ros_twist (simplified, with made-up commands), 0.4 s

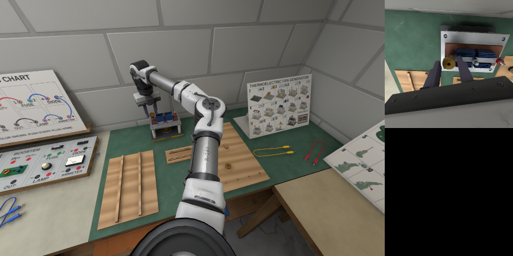R 860 108 140, 0 -1 -100, 39 -92 0, 35. Base. Camera 252 -12 589, 72 -11 -69, -15 -99 0

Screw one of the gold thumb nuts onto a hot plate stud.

twist: {linear: {x: 0.001, y: 0.000, z: 0.000}, angular: {x: 0.00, y: 0.00, z: 0.11}}
gripper: {position: 0.021}
cmd_vel: {linear: {x: 0.000, y: 0.000}, angular: {z: 0.000}}
